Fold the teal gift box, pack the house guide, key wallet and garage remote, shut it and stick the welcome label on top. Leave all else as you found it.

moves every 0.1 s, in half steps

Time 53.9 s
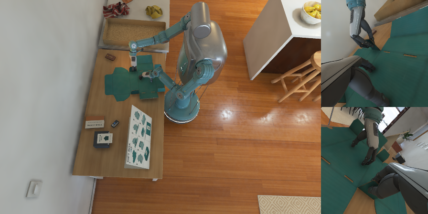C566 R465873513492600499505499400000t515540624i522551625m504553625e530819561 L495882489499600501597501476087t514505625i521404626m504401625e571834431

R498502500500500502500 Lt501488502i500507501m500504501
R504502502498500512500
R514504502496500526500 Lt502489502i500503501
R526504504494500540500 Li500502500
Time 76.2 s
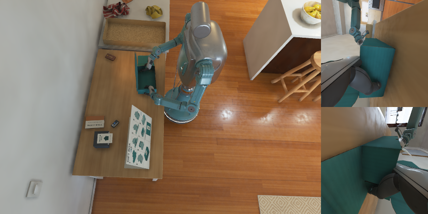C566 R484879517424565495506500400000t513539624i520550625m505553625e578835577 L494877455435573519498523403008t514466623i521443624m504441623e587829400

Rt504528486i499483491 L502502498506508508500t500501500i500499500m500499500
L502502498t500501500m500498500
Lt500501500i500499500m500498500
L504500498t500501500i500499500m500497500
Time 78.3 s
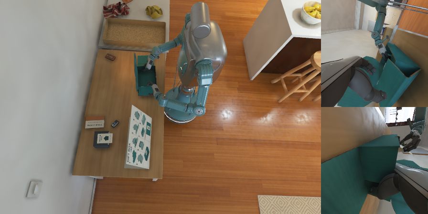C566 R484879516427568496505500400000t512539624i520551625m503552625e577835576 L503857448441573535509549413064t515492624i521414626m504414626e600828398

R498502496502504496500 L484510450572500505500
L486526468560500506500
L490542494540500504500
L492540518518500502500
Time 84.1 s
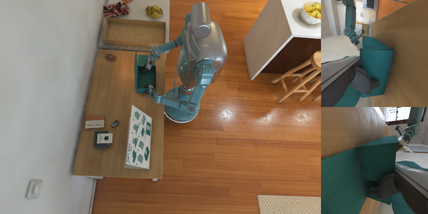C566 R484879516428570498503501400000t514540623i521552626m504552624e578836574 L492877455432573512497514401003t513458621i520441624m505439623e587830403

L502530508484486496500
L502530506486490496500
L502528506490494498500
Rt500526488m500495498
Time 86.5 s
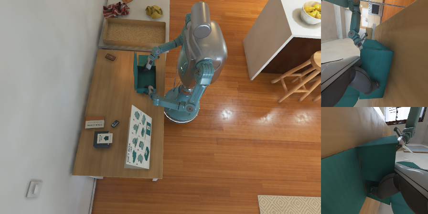C566 R484879516428569498503500400000t513540624i521552626m504552625e578836574 L493877456435573522492521403006t512462622i521442624m505439624e584829401

L500494504482490504500t501498499i500502499
R498504500500500500500 L500490506482486504500t499502500i500501499m500499500
R500504502500502504500 L500490506490488504500t498503500i500500499
R500504506500504508500 Li500499500
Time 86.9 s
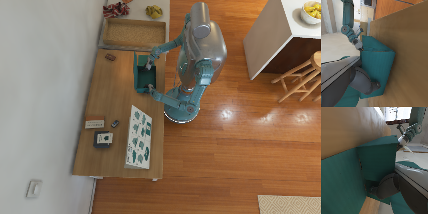C566 R484879516427569499502500400000t513540624i521552626m504552625e578836574 L493876456434574508500511401010t512464623i521440624m505438624e586829400

R500504506500506510500 Lt499500500m500501500
R502506506500506510500 L498500498500500502500
R502506504 Li500502500
Li500503499
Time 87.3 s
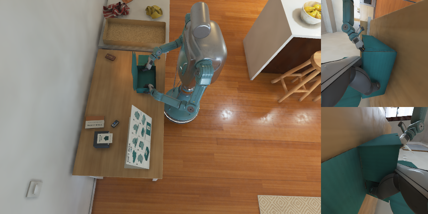C566 R484879517425566501499500400000t512539624i521551625m504552625e581836573 L493875456433574508500511401011t512465623i521438625m505438624e587829400

hold
Li499503499
Li499503499m500502499
L500500498500502500500t500503500i499499499m500498499
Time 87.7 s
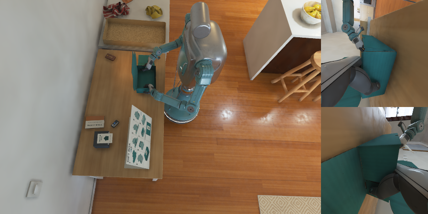C566 R484879517425566501499500400000t512539624i521551625m504552625e581836573 L493876456433574508500511401010t511465623i520440624m505439624e587829400

L498498498502506500500t502512501i500490500m500489500
R502508500500500506500 L494498496504506500500t503515501i500485500m500484501
R502508500500500510500 L496498498504504500500t503512501i500485500m500489501
R502510502500502512500 Li501490500m500496501
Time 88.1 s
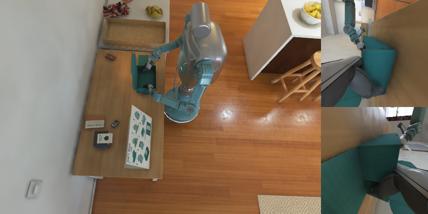C566 R484878517424565501498499400000t512539624i521550625m504552625e581836573 L492875456433573512497513401038t514478624i520424624m504425624e585828399

R504514500502502514500 Lt501503501i501494501
R504514500502500514500 Li501498501
Rt506528487m501491495 Lt500501500i500501500
Li500505500
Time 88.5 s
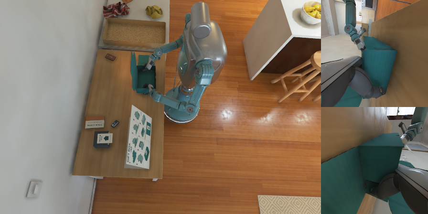C566 R484878517422563502497500400000t513539624i521550625m504552625e582836573 L492875456433573512496513401045t515481625i521419625m504424625e585828399

Li500506500
Li500506500
Li500505500
Li500505500
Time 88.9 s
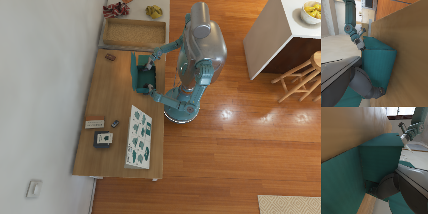C566 R484878517422563502497500400000t513539624i521550625m504552625e582836573 L492875456433573512496513401042t515481624i521423625m504425625e585828399

hold
hold
hold
Rt504520492i498487494m501494497
Rt501506498i499496498m500498499
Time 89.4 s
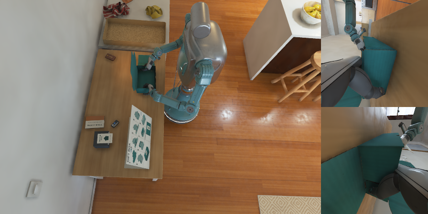C566 R484878517422563502497500400000t513538624i520550625m504552625e582836573 L492875456433573512496513401041t515481624i521425626m504425625e585828399

Rt500499500i501501500m500501500
Rt500499500i501501500m500502500
Rt500499500i501502500m500502500
Rt500499500i500503500m500503500
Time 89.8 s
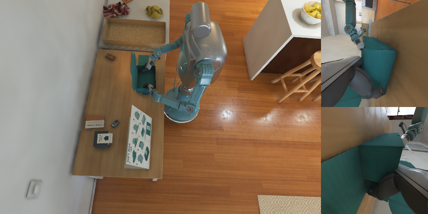C566 R483878517422562502497500400003t513536624i521552625m504554625e582836573 L492875456433573512496513401041t515481624i521425626m504425625e585828399

Rt501495500i501509500m500507500 Li499502500
Rt502494500i500508500
hold
Rt502497499
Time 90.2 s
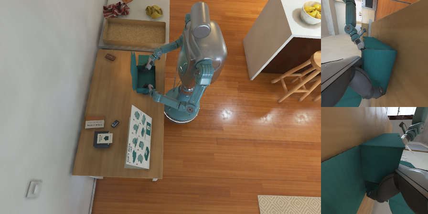C566 R483879517422562502497500400016t515530624i521561625m504561625e582836573 L492875456433573512496513401041t515481624i521425626m504425625e585828399

Rt501499500
R502512500t501500500
R498512500
R496512498t501501500 Li501501499
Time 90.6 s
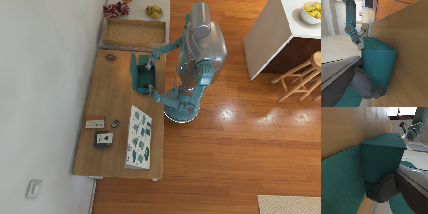C566 R483879517421562502497500400017t516529624i521561625m504561625e581836573 L492875456433573512496513401041t515481624i521425626m504425625e585828399

R498510498t500499500i500498500m500497500
R500508500t499500500i500496500m500495500
Ri500496500m500495500
Ri500496500m500495500
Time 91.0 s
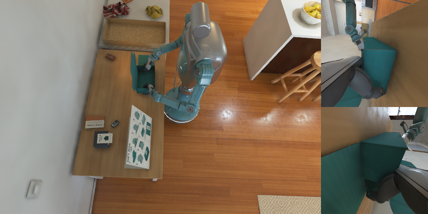C566 R482879517421561502497500400013t515529624i521557625m504556625e581836573 L492875456433573512496513401042t515481624i522425625m504425625e585828399

Ri500496500m500495500
Ri500495500m500495500
Ri500495500
Rt501508499i500497499m501498499 Li499502500
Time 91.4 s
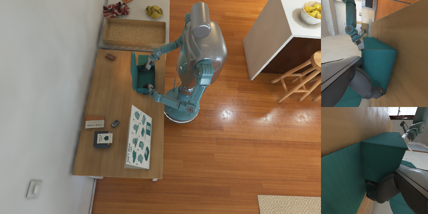C566 R482879517421561502497500400007t515529624i521552625m504551625e581836573 L492875456433573512496513401042t515481624i522425625m504425625e585828399

Rt502519495i499491495m501496497
Rt503527490i498486492m501493495
Rt502524490i499487493m500491495
Rt502523490i500485493m500489495 Li500501500
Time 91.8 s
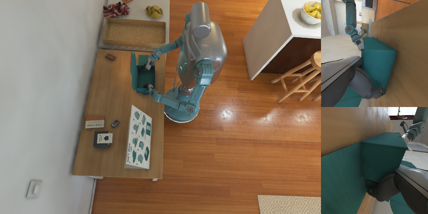C566 R482879517421562502498500400000t515537623i517549623m503550624e580836573 L492875456433573512496513401042t515481624i521425625m504425625e585828399

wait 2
Li500502500
hold
R504508502500500506500 Li501502500
R506510502500500502500
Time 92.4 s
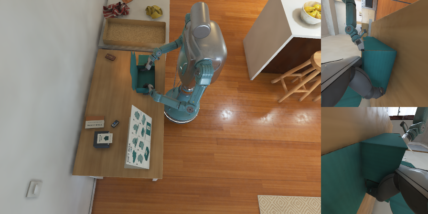C566 R482879517421562502498500400000t515536623i521548623m502549625e580836573 L492875456433573512496513401042t515481624i521424625m504425625e585828399

R508512502500500500500
R508512502500500500500 Li500503500
hold
hold
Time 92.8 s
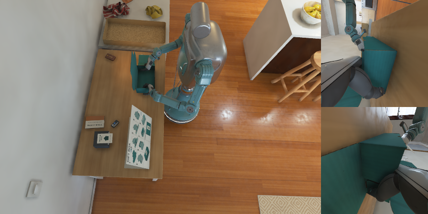C566 R483879517422563502497500400000t514536623i521548624m502549625e581836573 L492875456433573512496513401041t515481624i521425626m504425625e585828399

L500500500t500501500i500501500
L502496506506494500500t500502500i499500500m500499500
L506492514512490500500
R506512502 L510490520516488500500
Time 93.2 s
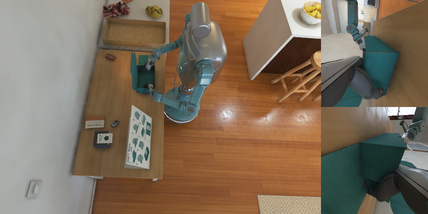C566 R483879517422563502497500400000t515536623i521548624m502549625e581836573 L493874457433573513500517401043t515483624i521425626m504424625e587829400

R506514502500500500500 L510492518514488500500i500500499
L506496512508494500500
R504514502500500500500 L500498506504498500500
Rm503490494 Li501499500
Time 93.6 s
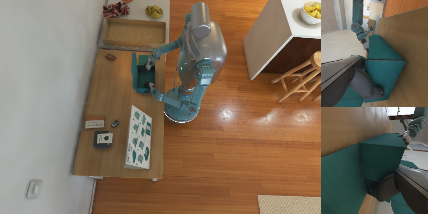C566 R483880517423564502497500400000t515536623i521548623m502549624e580836573 L494873460432572514506524403044t515483624i520424625m504424625e590830402

hold
hold
R506514502500500500500
R506514502500500496500
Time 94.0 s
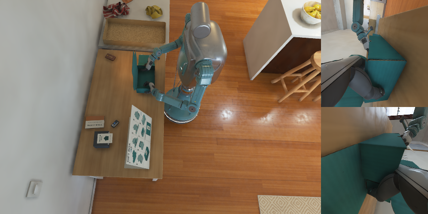C566 R483880517424564502497500400000t514536623i521548623m502549624e580836572 L494873460432572514506524403044t515483624i521424625m504424625e590830402

R508516502500500496500 Li500500501
R508516502500500496500 L500500500
hold
hold
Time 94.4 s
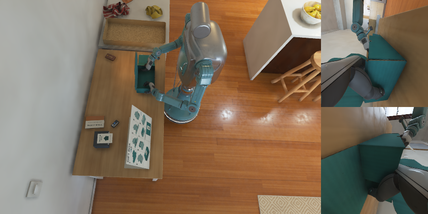C566 R483880516426567502497500400000t514536623i521548623m502549624e580836572 L494873460432572514506524403045t515483624i521423626m504424625e590830402

hold
L498508498492500500500t500499500i500502499m500501500
L496516498486500498500t501493500i500506499m500502500
L496516498482500498500t501484497i499512498m500505499
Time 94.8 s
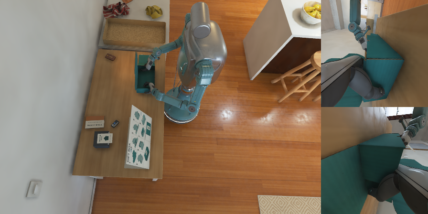C566 R483880516426567502497500400000t514536623i521548624m502549624e580836572 L494874459432573511506519402041t515481624i521425625m504425625e589830402

L494514496478500498500t501483497i499512498m500505499
L494512494478500498500t502481495i500513497m500506499
L494510496484502498500t502488497i500508498m500503499
L496508492496506500500t502489496i500506498m500502499
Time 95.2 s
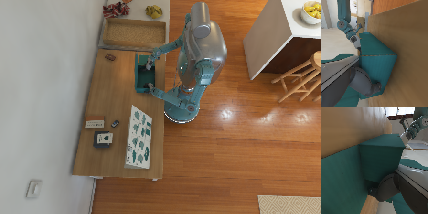C566 R483880516426567502497500400000t514536623i521548624m502549624e580836572 L493877457433574500505505400017t515466621i521438623m504431624e587831403

L496506490506512500500t502489496i500505498m500502499
L496504490514516500500t502490496i500506498
L498500492520518500500t502486496i499512497m500508499
L498498492522520502500m500508499
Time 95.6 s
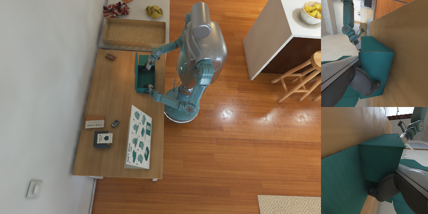C566 R483880517426567502497500400000t514536623i521548624m502549624e580836572 L492877456434574513495513401009t516462620i521441622m505435623e584828399

L498498492520520504500t501485495i500511497m500507499
L498500494514512504500t501483494i500513495m500506499
L498500496
L498500498504504504500t501482493i499514495m500505499
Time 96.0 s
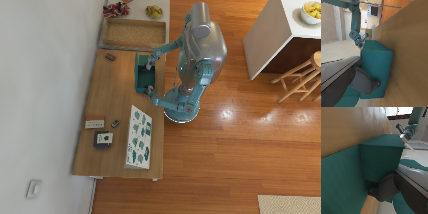C566 R483880517426567502497500400000t514536623i521548624m502549624e580836572 L492877456435572524488522403004t516461621i521443623m504441623e582827399

hold
hold
L498502498m500505498
L498508498
L498514498
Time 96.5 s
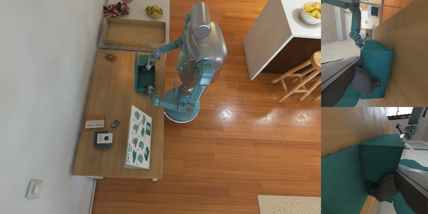C566 R484880517426567502497500400000t514536623i521548624m502549624e580836572 L492877456435572525488522403004t516461621i521443624m504441623e582827399

L500520498
L500526496
Rt503524490i498485492m503490495 L498528496t502480492
L498530496
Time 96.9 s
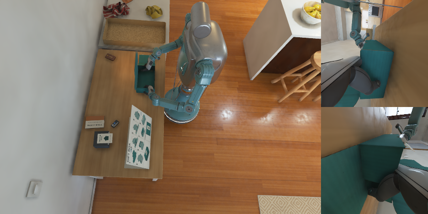C566 R484880517426567502497500400000t514536623i521548624m502549624e580836572 L492877456435572525489523403004t515461621i521443624m504441623e582828399

L498532498
hold
hold
L498528498
